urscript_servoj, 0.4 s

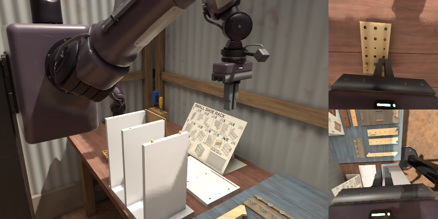R joints 150 46 -137 110 -79 35 -131, 450 -272 512, 1 -1 -100, -100 -3 -1, 7. L joints 70 54 -122 51 -43 17 95, 458 533 81, 0 1 -100, 7 100 1, 6. Torso joints 872. Base. Camera -72 -705 711, 54 78 -31, 82 -57 1
servoj([2.6135, 0.7963, -2.3908, 1.9114, -1.3778, 0.6151, -2.2827]) # right
rq_move(238) # right
servoj([1.2234, 0.9352, -2.1345, 0.8916, -0.7493, 0.3024, 1.6558]) # left
rq_move(241) # left
set_torso([0.872])
set_base([0.000, 0.000, 0.0000])

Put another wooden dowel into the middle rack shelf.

servoj([2.6134, 0.7965, -2.3913, 1.9106, -1.3778, 0.6149, -2.2836]) # right
rq_move(235) # right
servoj([1.4598, 1.0791, -2.1798, 1.1912, -0.8865, 0.1924, 1.3889]) # left
rq_move(255) # left
set_base([0.000, 0.000, -0.0003])
